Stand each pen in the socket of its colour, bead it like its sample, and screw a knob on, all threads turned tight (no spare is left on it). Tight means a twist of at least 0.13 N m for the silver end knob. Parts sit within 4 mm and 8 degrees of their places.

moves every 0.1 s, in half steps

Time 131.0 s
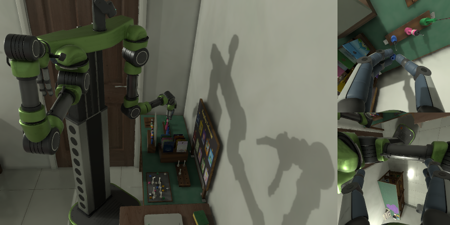C534 R399623477502590543507543410126t500425646i512574647m488574647e399666437 L530812692501600501546499589005t500512646i512490647m488490646e459749618

L496508514
L495516522
L494518524
L496518515
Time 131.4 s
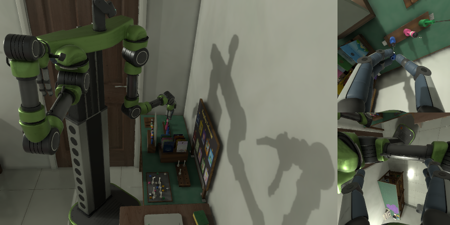C534 R399623477502590543507543410126t500425646i512574647m488574647e399666437 L530814694501600501546498589005t500512646i512490647m488490646e460749618

L497516507
L498514504
L499516502
L499518502
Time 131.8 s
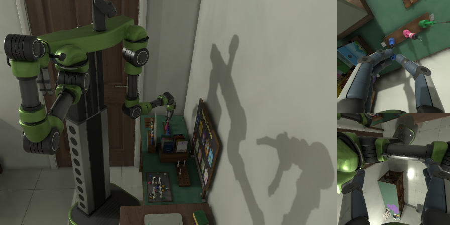C534 R399623478502590543507543410126t500425646i512574647m488574647e399666437 L530816695501600501546498589005t500512646i512490647m488490646e461750619

L499526502
L499536502
L497548501
L497556501
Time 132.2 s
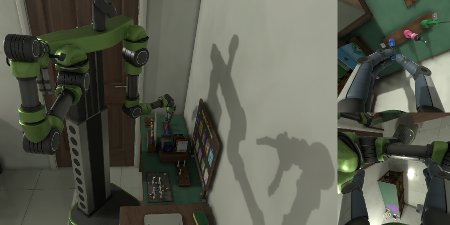C534 R399623477502590543507543410126t500425646i512574647m488574647e399666437 L530821695501600501546498589005t500512646i512490647m488490646e461750619

L497556501
L497550501
L499534502
hold
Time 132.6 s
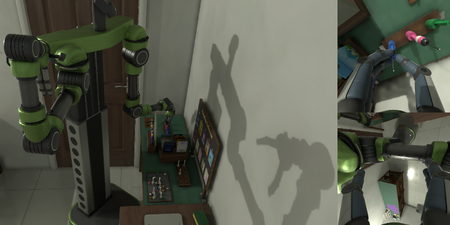C534 R399623477502590543507543410126t500425646i512574647m488574647e399666437 L529829695501600501546498589005t500512646i512490647m488490646e462750620

hold
hold
hold
Li500502499m500501500
Lt500499500i500501500
